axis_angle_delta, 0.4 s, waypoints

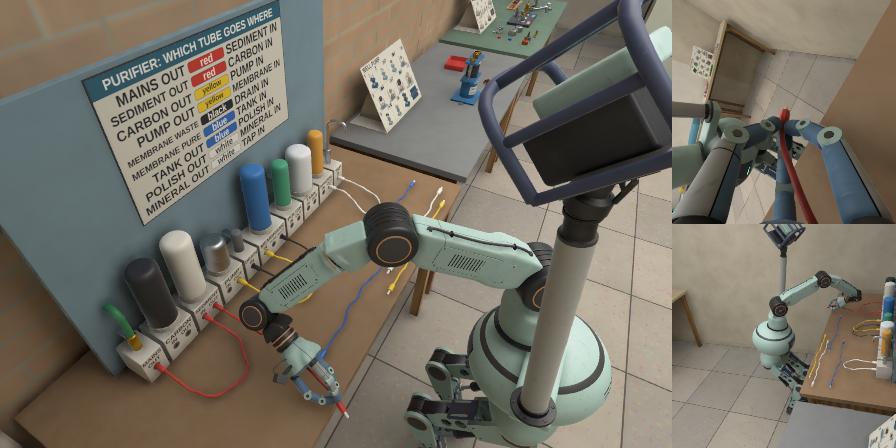R 264 398 858, -86 14 -49, 49 -9 -87, 2, tips 0 -12 148, 6 5 145, -6 5 146. Base. Camera 48 754 1766, 37 -63 -68, -86 -51 0

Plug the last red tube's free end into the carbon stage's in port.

position: 2.8 2.5 3.2; rotation: -0.25 -0.47 -0.85 27.3; gripper: 0.0; thumb: 0.0 0.9 -0.4; index: -0.1 -0.3 -0.1; middle: 0.1 -0.2 -0.1
